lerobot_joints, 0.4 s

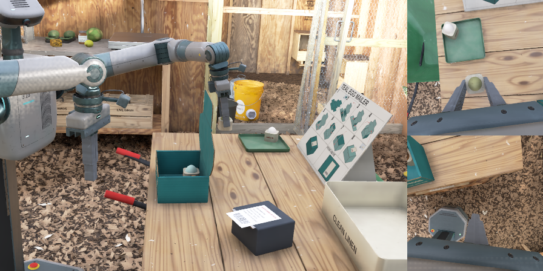R joints 132 58 -116 115 -66 91 -128, 500 -337 1012, 0 0 -100, 0 -100 0, 0. L joints 104 51 -93 93 -91 95 -115, 666 379 960, 15 11 -98, 41 -91 -4, 48. Torso joints 579. Base. Camera 1038 -1306 1510, -24 91 -33, 96 27 5
{"right_j1.pos": 132.4, "right_j2.pos": 57.7, "right_j3.pos": -116.3, "right_j4.pos": 115.3, "right_j5.pos": -66.3, "right_j6.pos": 90.6, "right_j7.pos": -127.6, "right_grip.pos": 0, "left_j1.pos": 104.5, "left_j2.pos": 51.1, "left_j3.pos": -93.1, "left_j4.pos": 93.3, "left_j5.pos": -91.1, "left_j6.pos": 95.2, "left_j7.pos": -114.6, "left_grip.pos": 38, "t1.pos": 579.4, "forward.pos": 0.0, "left.pos": 0.0, "turn_left.pos": 0.0}

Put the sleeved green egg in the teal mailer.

{"right_j1.pos": 132.4, "right_j2.pos": 57.7, "right_j3.pos": -116.3, "right_j4.pos": 115.3, "right_j5.pos": -66.4, "right_j6.pos": 90.6, "right_j7.pos": -127.6, "right_grip.pos": 0, "left_j1.pos": 106.2, "left_j2.pos": 46.3, "left_j3.pos": -90.5, "left_j4.pos": 106.8, "left_j5.pos": -85.6, "left_j6.pos": 99.0, "left_j7.pos": -96.6, "left_grip.pos": 35, "t1.pos": 579.4, "forward.pos": 0.0, "left.pos": 0.1, "turn_left.pos": 0.0}
